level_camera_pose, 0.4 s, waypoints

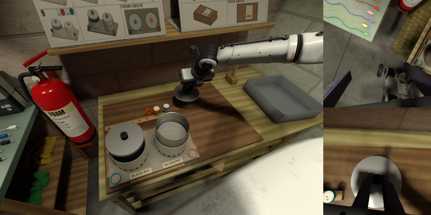R 129 435 534, -9 88 47, 98 0 18, 23. L -446 171 14, 0 100 0, 63 0 78, 128. Base. Head -26 47. Camera 1329, 0 73 68, 100 0 0
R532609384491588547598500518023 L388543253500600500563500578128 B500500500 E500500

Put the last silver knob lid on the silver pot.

R520591349513588545597500474018
